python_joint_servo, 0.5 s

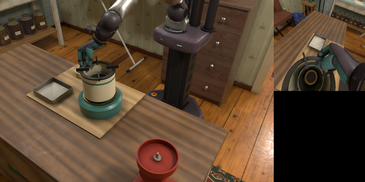R joints 1 39 -2 81 143 -43 -65, 675 -90 192, 37 19 -91, 10 -98 -17, 0, tips 15 38 123, 22 52 124, 5 53 126, -13 50 122, -28 49 109. Torso joints 622. Camera 1244 607 771, -63 -46 -63, -60 80 2
arm.servo_j([0.015, 0.675, -0.031, 1.414, 2.501, -0.749, -1.131])
arm.gripper.move(0.000)
arm.move_thumb(0.015, 0.038, 0.123)
arm.move_index(0.022, 0.052, 0.124)
arm.move_middle(0.005, 0.053, 0.126)
arm.move_ring(-0.013, 0.050, 0.122)
arm.move_little(-0.028, 0.049, 0.109)
torso.move(0.622)

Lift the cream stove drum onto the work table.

arm.servo_j([0.008, 0.564, 0.029, 1.280, 2.591, -0.964, -1.292])
arm.move_thumb(0.017, 0.055, 0.117)
arm.move_index(0.020, 0.044, 0.121)
arm.move_middle(0.005, 0.044, 0.122)
arm.move_ring(-0.012, 0.046, 0.120)
